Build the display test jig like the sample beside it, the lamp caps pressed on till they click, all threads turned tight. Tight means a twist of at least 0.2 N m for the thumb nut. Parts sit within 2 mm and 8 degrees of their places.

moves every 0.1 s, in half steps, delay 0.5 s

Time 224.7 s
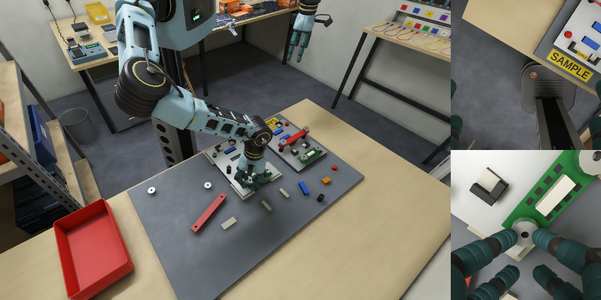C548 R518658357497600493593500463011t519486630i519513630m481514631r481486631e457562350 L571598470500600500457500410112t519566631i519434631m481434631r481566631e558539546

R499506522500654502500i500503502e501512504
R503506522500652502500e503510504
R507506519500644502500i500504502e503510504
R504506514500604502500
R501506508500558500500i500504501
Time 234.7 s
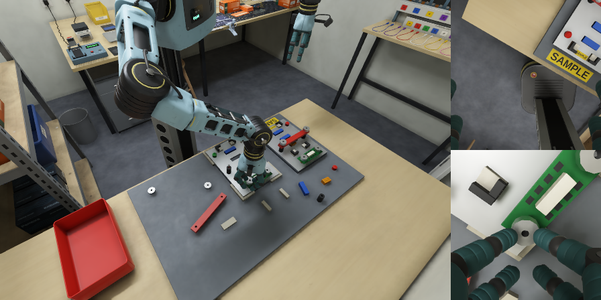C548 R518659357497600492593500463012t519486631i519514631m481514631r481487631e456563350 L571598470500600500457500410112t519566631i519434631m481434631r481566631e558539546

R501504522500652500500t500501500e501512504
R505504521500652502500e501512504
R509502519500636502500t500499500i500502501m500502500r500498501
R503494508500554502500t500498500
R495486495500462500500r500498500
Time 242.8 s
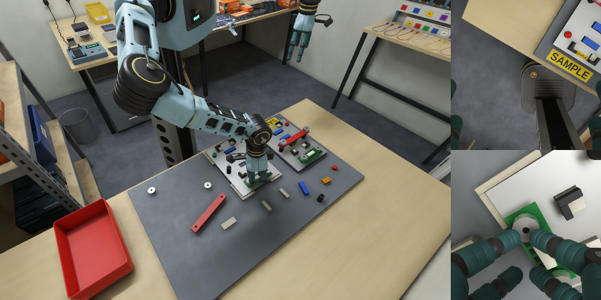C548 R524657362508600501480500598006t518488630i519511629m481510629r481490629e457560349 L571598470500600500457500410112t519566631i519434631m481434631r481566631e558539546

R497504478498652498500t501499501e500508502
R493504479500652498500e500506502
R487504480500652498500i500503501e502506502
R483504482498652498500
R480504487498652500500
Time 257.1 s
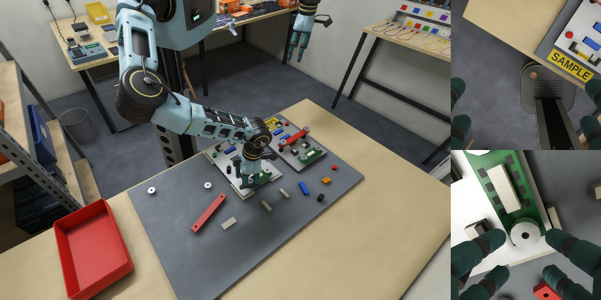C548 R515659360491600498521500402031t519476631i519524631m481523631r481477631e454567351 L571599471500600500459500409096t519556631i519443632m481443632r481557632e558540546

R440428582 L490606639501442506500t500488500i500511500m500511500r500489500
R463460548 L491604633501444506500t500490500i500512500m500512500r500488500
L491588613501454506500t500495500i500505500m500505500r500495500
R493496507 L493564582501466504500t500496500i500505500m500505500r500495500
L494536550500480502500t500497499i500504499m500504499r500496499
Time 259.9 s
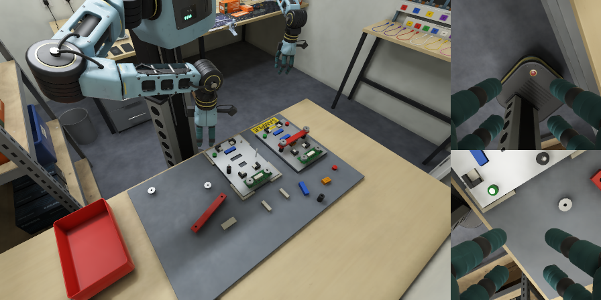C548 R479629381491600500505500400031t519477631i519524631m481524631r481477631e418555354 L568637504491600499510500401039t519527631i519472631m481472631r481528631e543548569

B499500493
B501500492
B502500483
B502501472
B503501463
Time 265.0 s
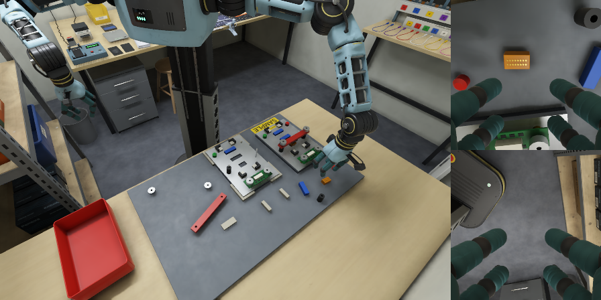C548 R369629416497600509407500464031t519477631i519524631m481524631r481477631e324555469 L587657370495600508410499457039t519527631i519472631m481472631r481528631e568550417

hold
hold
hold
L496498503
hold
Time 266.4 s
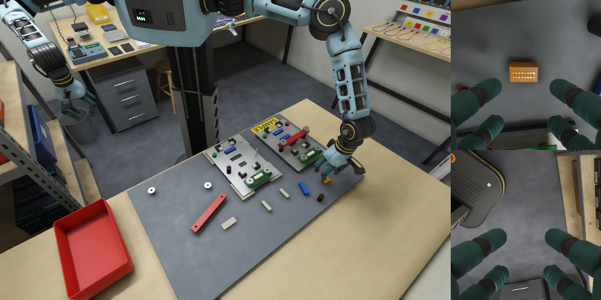C548 R369629416497600509407500464031t519477631i519524631m481524631r481477631e324555469 L588661369496600508410500457039t519527631i519472631m481472631r481528631e567551414

L499526504t500495500i500505500m500505500r500495500
L500514502t500495500i500505500m500505500r500495500
L498506502t500495500i500505500m500505500r500495500
Lt500500501i500502500m500505500r500495500
Lt500501500i500500499m500505500r500495500
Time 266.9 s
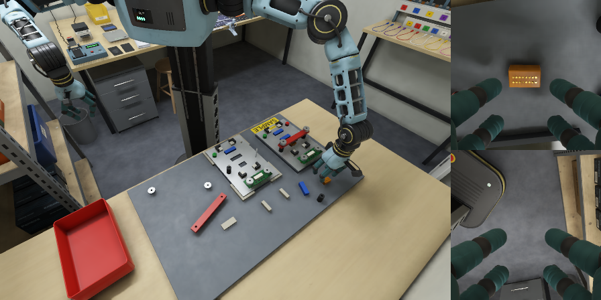C548 R369629416497600509407500464031t519477631i519524631m481524631r481477631e324555469 L588666370496600508410500457038t519527631i519473631m481473631r481527631e565554411

L500500502m500505500r500495500
Lm500505500r500495500
Lm500505500r500495500
Li500499501m500505500r500495500
Lm500505500r500495500
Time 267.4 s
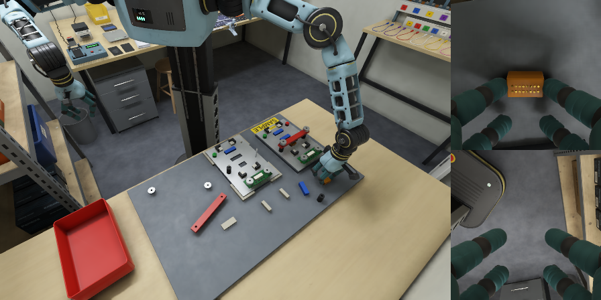C548 R369629416497600509407500464031t519477631i519524631m481524631r481477631e324555469 L588669370496600508410500457027t519521631i519478632m481480631r481520631e563557409

Lm500505500r500495500
Lm500505500r500495500
Lm500505500r500495500
Lt500499500i500502500m500501500r500499500
Lt500493498i500510497m500507496r500493496
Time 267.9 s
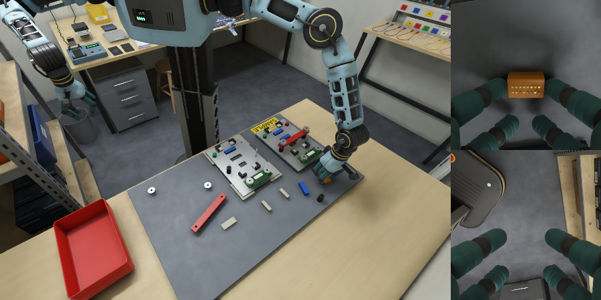C548 R369629416497600509407500464031t519477631i519524631m481524631r481477631e324555469 L588669370496600508410500457029t519522631i519477631m481487631r481513631e563557409

Lt500495500i500506500m500503500r500497500
Lt500499500i500503499m500502499r500498499
Lt500495498i500510497m500509496r500491496
Lt500489496i500518493m500516491r500484491
Lt500487495i500521492m500519490r500481490
hold
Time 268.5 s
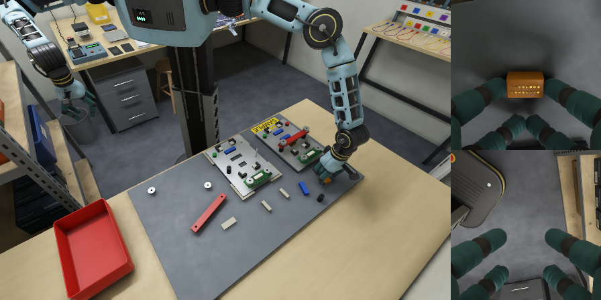C548 R369629416497600509407500464031t519477631i519524631m481524631r481477631e324555469 L588669370496600508410500457028t519521631i519477631m481493631r481507631e563557409

L498490502
L496474503
L477448510500498502500
L446424517503496504500
L405424527503494506500
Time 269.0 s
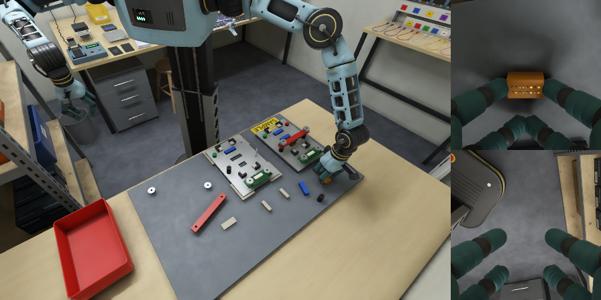C548 R369629416497600509407500464031t519477631i519524631m481524631r481477631e324555469 L588669370496600508410500457025t519520631i519479631m481495630r481505630e563557409

L368444537503492506500
L343468543505492507500
L331486543505492507500
L327494546506490509500
L325496546506490511500
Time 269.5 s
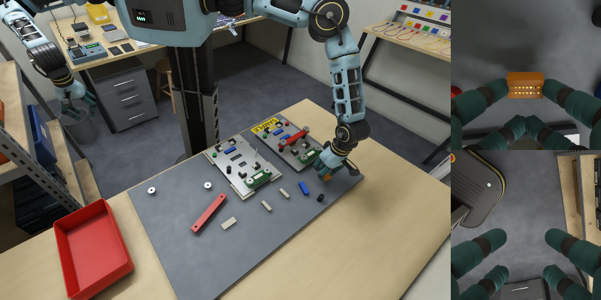C548 R369629416497600509407500464031t519477631i519524631m481524631r481477631e324555469 L585663371495600508410500456024t519520630i519479631m481495630r481505630e567551415

L326498550506490511500
L324498550506490511500
L337506548506492509500
L363522540504492510500
L401536530503494508500
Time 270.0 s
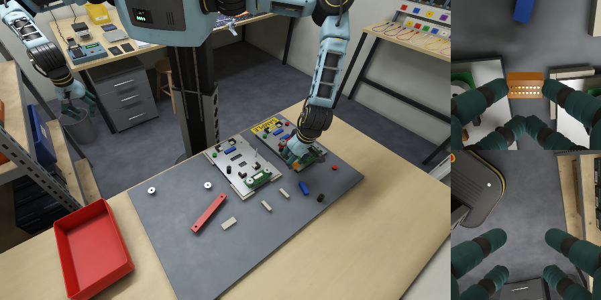C548 R369629416497600509407500464031t519477631i519524631m481524631r481477631e324555469 L554656378491599510413497451024t519520630i519479631m481495630r481505630e571546425

L442538519
L473530510
hold
hold
hold
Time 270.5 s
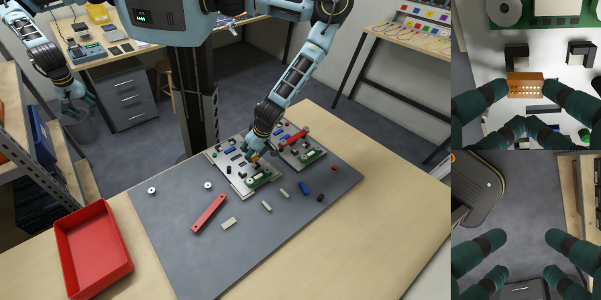C548 R368629416497600509407500464031t519477631i519524631m481524631r481477631e324555469 L520657387485598513416494446024t519520630i519479631m481495630r481505630e568549417

hold
L500500502
hold
hold
L502500502
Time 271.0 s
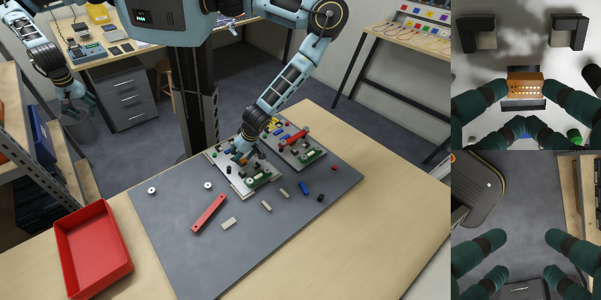C548 R369629416497600509407500464031t519477631i519524631m481524631r481477631e324555469 L512662389482597513417492444024t519520630i519479631m481495630r481505630e565553412

hold
L502500502
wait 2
L500504502507502503500
L500506500511502506500
L500508500
L500508500
hold
L500504502
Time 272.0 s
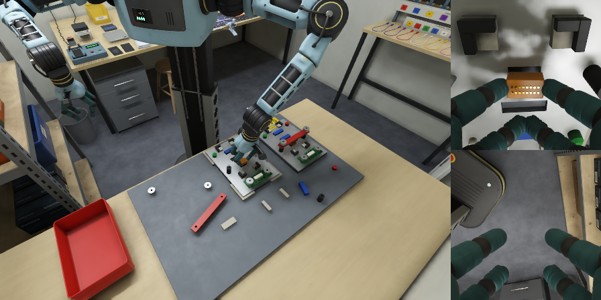C548 R369629416497600509407500464031t519477631i519524631m481524631r481477631e324555469 L513662389482597513417492444024t519520630i519479631m481495630r481505630e565553412

L502502502
L504502501
L502504502497500494500
L500506502494500487500
L497506505491500481500e489504483
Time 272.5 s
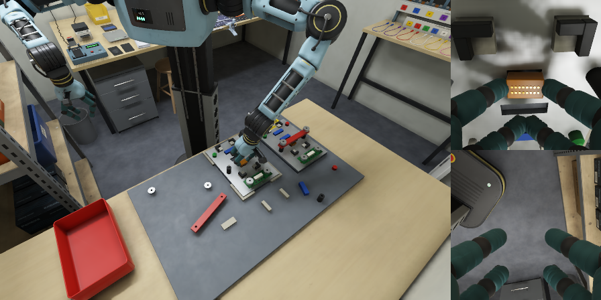C548 R369629416497600509407500464031t519477631i519524631m481524631r481477631e324555469 L513664388479596518417493444024t519520630i519479631m481495630r481505630e564554410

L495506505491500481500
L494504503492500485500
L496504503494500491500
hold
hold
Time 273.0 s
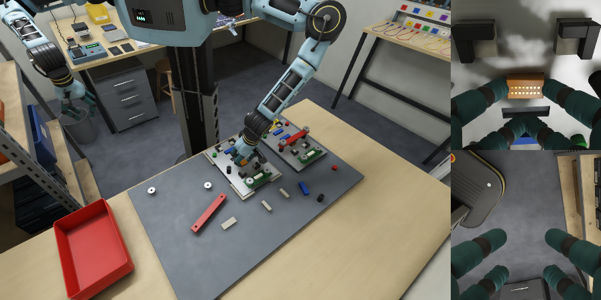C548 R368629416497600509407500464031t519477631i519524631m481524631r481477631e324555469 L513665388482597517417494445024t519520630i519479631m481495630r481505630e564555409

hold
hold
Lt500494498i500510497m500509496r500491496
L500500502t500501500i500501500m500501500r500501500
Lt500502500i500498500m500498500r500502500
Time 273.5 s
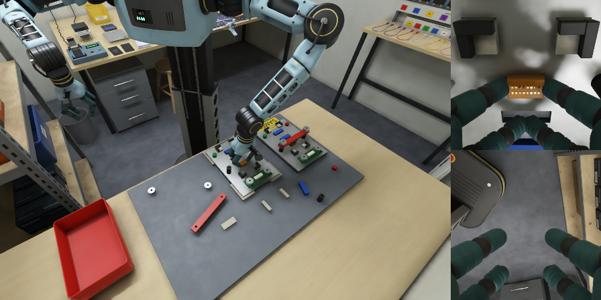C548 R369629416497600509407500464031t519477631i519524631m481524631r481477631e324555469 L512666389492599512417500445024t519520630i519479631m481495630r481505630e562555407

Lt500504500i500496500m500496500r500504500
Lt500509500i500491500m500485500r500514500
Lt500510500i500489500m500482500r500517500
Lt500510500i500489500r500515500
Lt500507501i500492500r500509500
L500488502t500499501i500501500r500505500
L504468499t500496501m500498500
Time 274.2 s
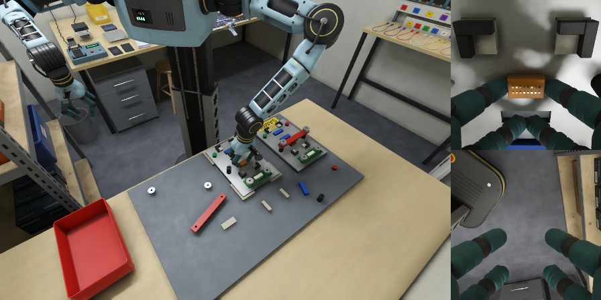C548 R368629416497600509407500464031t519477631i519524631m481524631r481477631e324555469 L512666389492599512417500445029t519522630i519478631m481493631r481508631e562555407

L522448488498504498500t500488500i500511500m500504500r500496500
L554436471495510497500t500497500i500502500m500502500r500498500
L590444451493518497500t500495499i500508499m500510498r500489498
L621464434493524497500t500495500i500504500m500503500r500497500
L642484423491528495500t500495500
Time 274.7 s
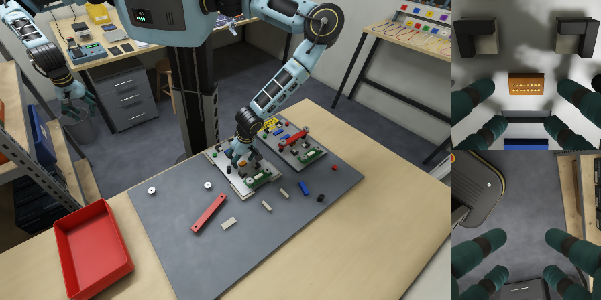C548 R368629416497600509407500464031t519477631i519524631m481524631r481477631e324555469 L512665389492599512417500445051t519534631i519467631m481475631r481525631e562555407

L651494415489528496500t500496500i500504501
L652498413489528494500t500497499i500505499m500504499r500496499
L653498415487530494500t500499500i500502500m500499500r500501500
L640506423489528496500i500501500
L618520437489522496500
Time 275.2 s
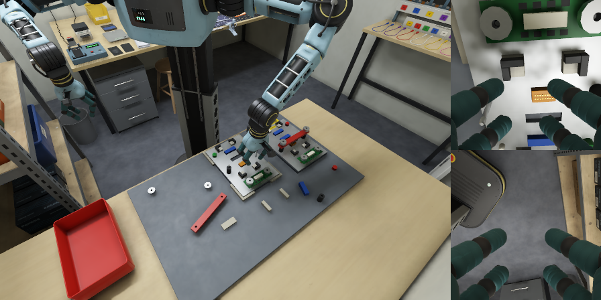C548 R368629416497600508407500464031t519477631i519524631m481524631r481477631e324555469 L525655382494599510412500452033t519524631i519475630m481481630r481519630e568549417

L584530454491516497500
L549532474
L520524489
L506514497
hold
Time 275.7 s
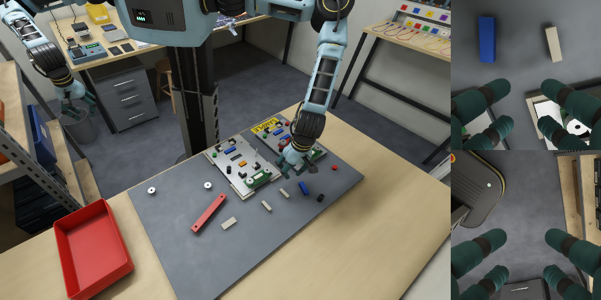C548 R369629416497600509407500464031t519477631i519524631m481524631r481477631e324555469 L557655365498600504404500471024t519520631i519479631m481481631r481519631e569548418

hold
hold
hold
hold
hold
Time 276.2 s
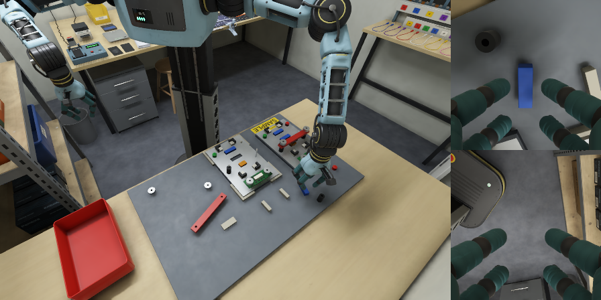C548 R369629416497600509407500464031t519477631i519524631m481524631r481477631e324555469 L568660358499600500402499478025t519520631i519479631m481480631r481520631e566551413

L496498503
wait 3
L500508502
L500522502
L500534502e484512474
L499540504500498498500t500495500i500505500m500504500r500496500
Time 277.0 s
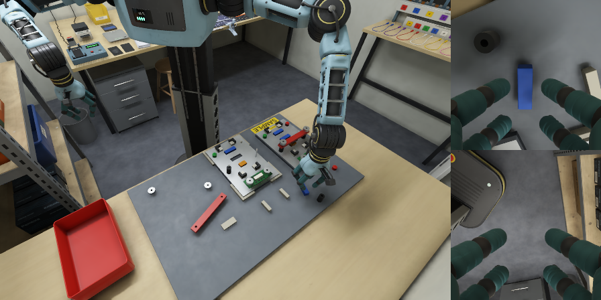C548 R369629416497600509407500464031t519477631i519524631m481524631r481477631e324555469 L568661358500600500402500478025t519520631i519479631m481479631r481520631e566552413

L500534502
L500526502t500495500r500496500
Lt500495500i500505500m500504500r500496500
Lt500495500i500505500m500504500r500496500
Lt500499500m500504500r500496500
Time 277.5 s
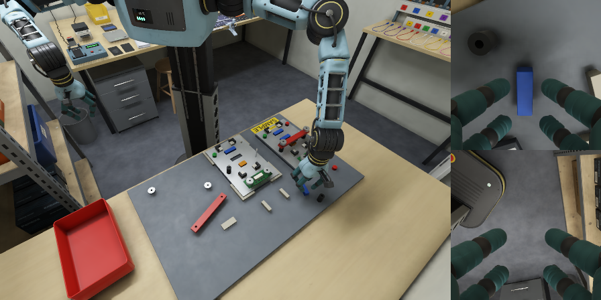C548 R369629416497600509407500464031t519477631i519524631m481524631r481477631e324555469 L568665358500600500403500478025t519520631i519479631m481480631r481520631e565553411

L498500502i500499500m500499500r500496500
Lt500496498i500504498m500503499r500497499
Lt500491496i500512495m500510496r500490496
Lt500487495i500520492m500519493r500484493
Lt500486494i500521490m500520491r500482491
Lt500487495i500520491r500483492
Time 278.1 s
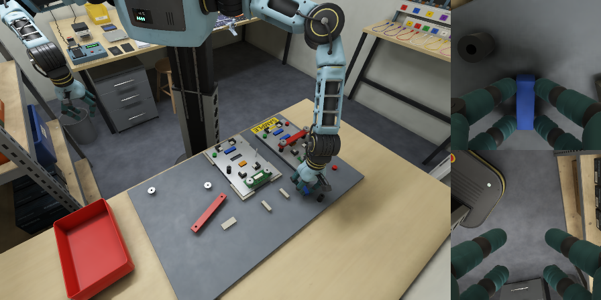C548 R369629416497600509407500464031t519477631i519524631m481524631r481477631e324555469 L568669358501600500403501477013t519514632i519485632m481485631r481515631e563555407

Lm500518492
L498490502
L499474504
L484446513500510502500
L460414529501526504500
L425408550501546506500
L392424572503566508500
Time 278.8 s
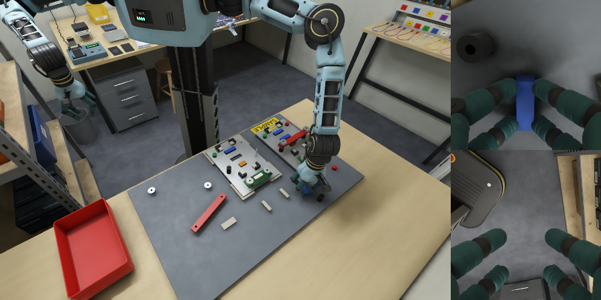C548 R369629416497600509407500464031t519477631i519524631m481524631r481477631e324555469 L568669358501600500403501477010t519512631i519486631m481486631r481513630e562555407

L366450586504580510500
L353474592506588509500
L349490595508590511500
L347496595510592511500
L351508596511590508500
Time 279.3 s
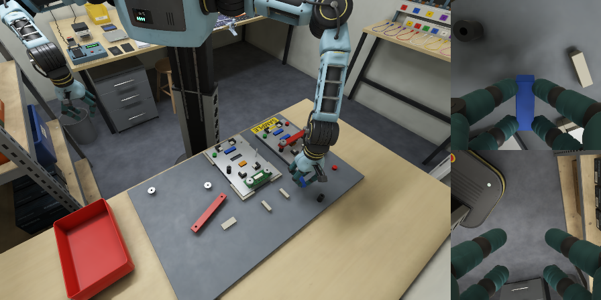C548 R369629416497600509407500464031t519477631i519524631m481524631r481477631e324555469 L562658362499600500401499489010t519512631i519486631m481486631r481513630e568549416

L358524591511586506500
L383542577509570505500
L418560556507548505500e458540426
L455556533505526503500
L480538515
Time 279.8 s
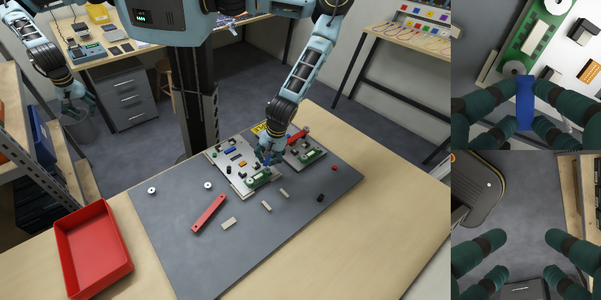C548 R368629416497600509407500464031t519477631i519524631m481524631r481477631e324555469 L532652380495600506412493548010t519512631i519486631m481486631r481513630e570547422

hold
L499504504500502502500
L500500502
hold
hold
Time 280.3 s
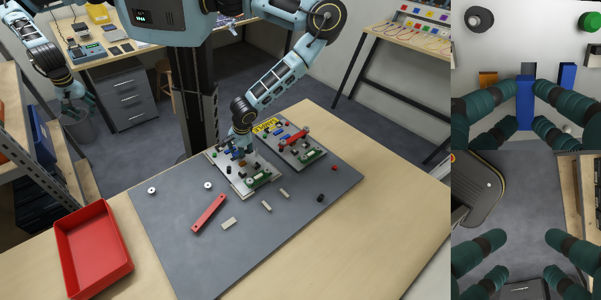C548 R368629416497600509407500464031t519477631i519524631m481524631r481477631e324555469 L510660393497599513443487581010t519512631i519486631m481486631r481513630e563554408

hold
L500504502
L500508502
L500510502
L502508502
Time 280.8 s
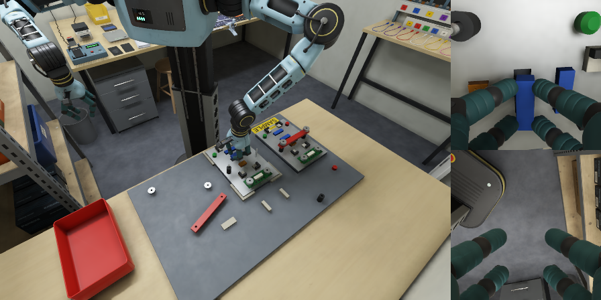C548 R369629416497600508407500464031t519477631i519524631m481524631r481477631e324555469 L509663394496599514445486582010t519512631i519486631m481486631r481513630e562555407

L502506502
L500506502
L500504500
L498502498498500500500
L498502500491500497500
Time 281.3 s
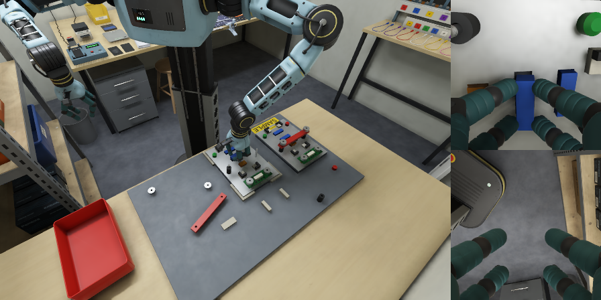C548 R369629416497600509407500464031t519477631i519524631m481524631r481477631e324555469 L509664394496599514445486582010t519512631i519486631m481486631r481513630e562556406

L499504504485500496500
L499506506481500495500
L499506506479500495500
L499504506483500497500
L501504506488500498500
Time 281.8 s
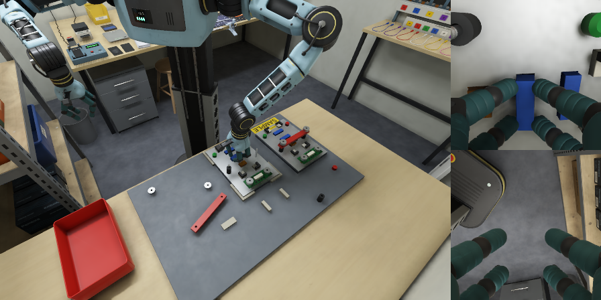C548 R368629416497600509407500464031t519477631i519524631m481524631r481477631e324555469 L509665393496599513445487582010t519512631i519486631m481486631r481513630e561556405

L501502504
hold
hold
hold
hold
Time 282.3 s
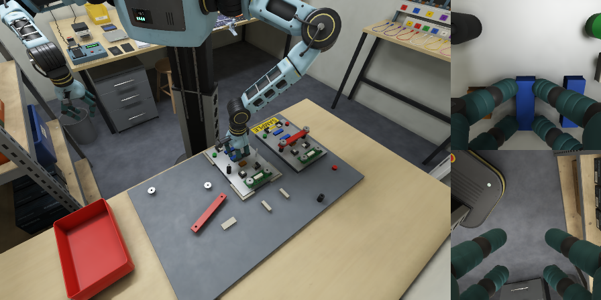C548 R368629416497600509407500464031t519477631i519524631m481524631r481477631e324555469 L509666394499600501444499583010t519512631i519486631m481486631r481513630e561557406

hold
hold
L502500502
hold
hold
Lt500494498i500510496m500510496r500491496
L502498502t499500500i500501500m500499500r500499500
Lt500502500i500498500m500498500r500502500
Lt500504500i500496500m500496500r500504500
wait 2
Lt500502500r500502500
Lt500502500
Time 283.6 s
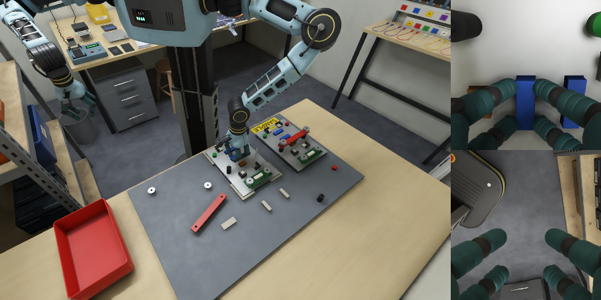C548 R368629416497600509407500464031t519477631i519524631m481524631r481477631e324555469 L509666394500600499444501583012t518514631i519485631m481485631r481514631e562557407

L500490502
L500474502m500499500r500501500
L516446499500496498500t500503500i500497500m500497500r500503500
L544414497502488498500
L584404495502480498500
L624414491502470498500
